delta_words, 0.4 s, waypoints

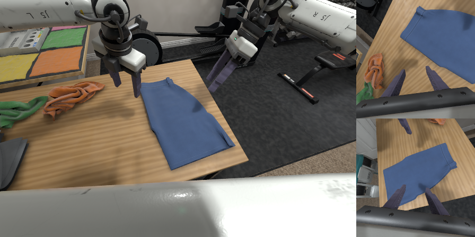R 126 346 383, -44 89 -15, 8 21 97, 67. L -183 343 351, -21 97 13, 87 24 -42, 70. Base. Head -3 57. Camera 1329, 0 84 54, 100 0 0

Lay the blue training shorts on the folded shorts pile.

R right 1 down 15 away 4 tipaway 4 ccw 8 tipleft 1 open 5 L right 22 down 16 near 10 tipnear 7 cw 14 B500500500
